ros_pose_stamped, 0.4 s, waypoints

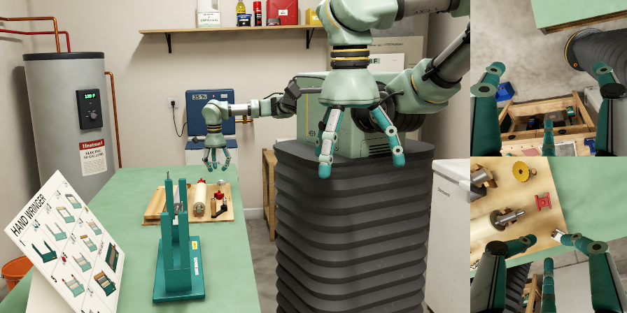R 174 -679 92, 0 1 -100, -94 -35 0, 45, tips 0 -31 146, 27 15 146, -27 16 147. L 317 410 368, 0 0 -100, 0 -100 0, 142, tips 0 82 147, 71 -41 147, -71 -41 147. Base. Camera 747 994 539, -36 -91 -22, -93 37 -3
right_pose: {position: {x: 0.1743, y: -0.6792, z: 0.0916}, orientation: {x: -0.822, y: 0.569, z: 0.005, w: 0.005}}
right_gripper: {position: 0.0454}
right_thumb: {thumb_x: 0.0000, thumb_y: -0.0308, thumb_z: 0.1464}
right_index: {index_x: 0.0266, index_y: 0.0152, index_z: 0.1464}
right_middle: {middle_x: -0.0266, middle_y: 0.0155, middle_z: 0.1465}
left_pose: {position: {x: 0.3167, y: 0.4098, z: 0.3682}, orientation: {x: 1.000, y: 0.001, z: -0.001, w: 0.000}}
left_gripper: {position: 0.1421}
left_thumb: {thumb_x: 0.0000, thumb_y: 0.0820, thumb_z: 0.1466}
left_index: {index_x: 0.0711, index_y: -0.0410, index_z: 0.1465}
left_middle: {middle_x: -0.0711, middle_y: -0.0410, middle_z: 0.1465}
base: {forward: 0.0000, left: 0.0000, turn_left: 0.000}

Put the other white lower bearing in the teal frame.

right_pose: {position: {x: 0.1726, y: -0.6813, z: 0.0315}, orientation: {x: -0.824, y: 0.567, z: 0.002, w: 0.001}}
right_gripper: {position: 0.0452}
right_thumb: {thumb_x: 0.0000, thumb_y: -0.0300, thumb_z: 0.1464}
right_index: {index_x: 0.0267, index_y: 0.0151, index_z: 0.1464}
right_middle: {middle_x: -0.0267, middle_y: 0.0155, middle_z: 0.1465}
left_pose: {position: {x: 0.3169, y: 0.4103, z: 0.3677}, orientation: {x: 1.000, y: 0.001, z: 0.000, w: 0.001}}
base: {forward: 0.0001, left: 0.0001, turn_left: 0.000}
